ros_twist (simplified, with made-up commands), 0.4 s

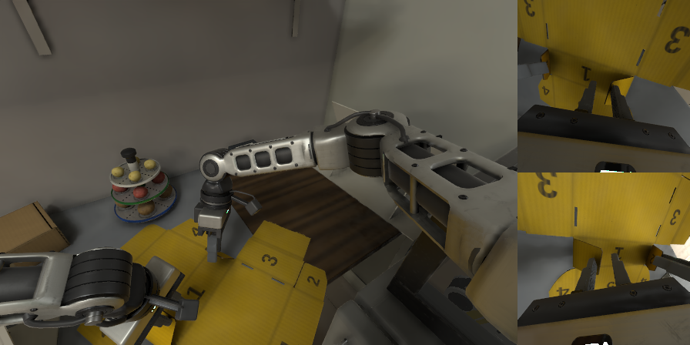R 457 -82 75, -25 22 -94, -83 46 33, 28. L 368 26 79, 20 -20 -96, -58 77 -28, 28. Base. Head -25 36. Camera 119 -37 536, 73 -34 -59, -42 -91 0

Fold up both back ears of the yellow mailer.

right_twist: {linear: {x: 0.013, y: -0.028, z: 0.063}, angular: {x: -0.03, y: -0.20, z: 0.65}}
right_gripper: {position: 0.064}
left_twist: {linear: {x: -0.048, y: -0.027, z: 0.050}, angular: {x: 0.17, y: 0.06, z: 0.02}}
left_gripper: {position: 0.028}
cmd_vel: {linear: {x: 0.000, y: 0.000}, angular: {z: 0.000}}
head: {pan: 0.00, tilt: 0.00}
